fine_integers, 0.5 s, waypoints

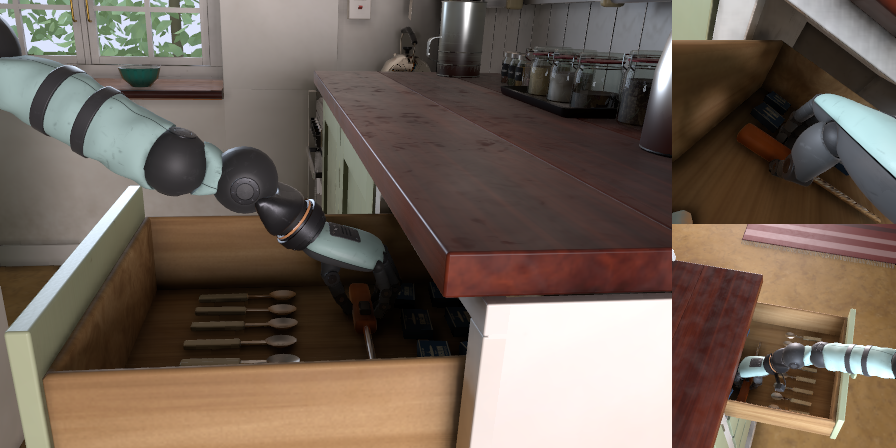R 524 -24 21, 18 11 -98, 98 3 18, 23, tips 15 27 125, 22 65 125, 5 65 125, -12 64 122, -31 60 109. Camera 411 -706 377, 10 94 -34, 99 -10 2
52388,-2361,2075,21320,22085,3160,2323,1502,2675,12465,2210,6541,12539,500,6455,12516,-1226,6371,12166,-3078,6000,10914

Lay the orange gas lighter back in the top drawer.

52294,-2350,2299,21300,22087,3068,2652,1507,2458,12475,2212,6659,12544,500,6573,12521,-1226,6473,12167,-3078,6200,10914
